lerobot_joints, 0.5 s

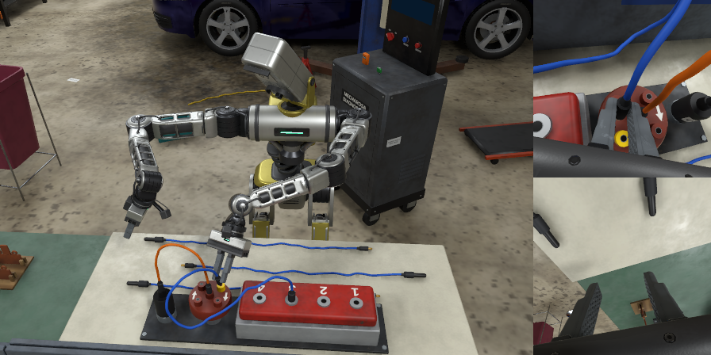R joints 95 82 -99 107 65 -96 -62, 385 -503 173, 2 -44 -90, 100 -6 5, 52. L joints 91 -17 -100 51 63 -56 57, 591 -188 190, 62 -25 -74, -38 -93 -1, 14. Torso joints 404. Base. Camera 1490 17 1185, -81 -6 -58, -6 100 -2
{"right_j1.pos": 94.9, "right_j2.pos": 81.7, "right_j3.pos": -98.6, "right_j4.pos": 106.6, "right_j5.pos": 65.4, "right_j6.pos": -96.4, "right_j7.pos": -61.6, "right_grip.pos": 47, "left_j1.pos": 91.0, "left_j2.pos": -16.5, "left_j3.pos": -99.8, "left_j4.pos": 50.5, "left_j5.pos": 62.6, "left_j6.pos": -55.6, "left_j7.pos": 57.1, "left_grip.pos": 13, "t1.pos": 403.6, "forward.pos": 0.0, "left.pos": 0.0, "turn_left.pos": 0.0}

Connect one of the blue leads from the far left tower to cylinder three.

{"right_j1.pos": 90.9, "right_j2.pos": 78.4, "right_j3.pos": -101.8, "right_j4.pos": 106.2, "right_j5.pos": 57.5, "right_j6.pos": -96.5, "right_j7.pos": -60.2, "right_grip.pos": 47, "left_j1.pos": 91.0, "left_j2.pos": -16.5, "left_j3.pos": -99.6, "left_j4.pos": 50.3, "left_j5.pos": 62.8, "left_j6.pos": -55.8, "left_j7.pos": 56.9, "left_grip.pos": 0, "t1.pos": 403.6, "forward.pos": 0.0, "left.pos": 0.0, "turn_left.pos": 0.0}
